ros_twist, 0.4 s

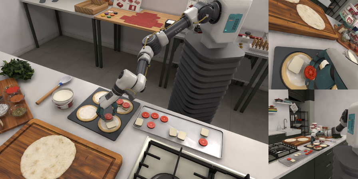R 332 -762 40, -1 0 -100, 23 -97 0, 38, tips 15 18 124, 24 71 125, 6 71 125, -10 41 61, -22 41 55. Base. Camera 977 -815 758, -74 21 -64, 22 97 6

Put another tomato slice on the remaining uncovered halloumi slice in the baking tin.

twist: {linear: {x: 0.031, y: 0.061, z: 0.053}, angular: {x: 0.00, y: -0.01, z: -0.09}}
gripper: {position: 0.051}
thumb: {thumb_x: 0.000, thumb_y: -0.011, thumb_z: 0.000}
index: {index_x: 0.000, index_y: 0.014, index_z: 0.000}
middle: {middle_x: 0.000, middle_y: 0.017, middle_z: 0.000}
ring: {ring_x: -0.001, ring_y: -0.002, ring_z: 0.008}
little: {little_x: -0.001, little_y: 0.000, little_z: 0.005}
cmd_vel: {linear: {x: 0.000, y: 0.000}, angular: {z: 0.000}}
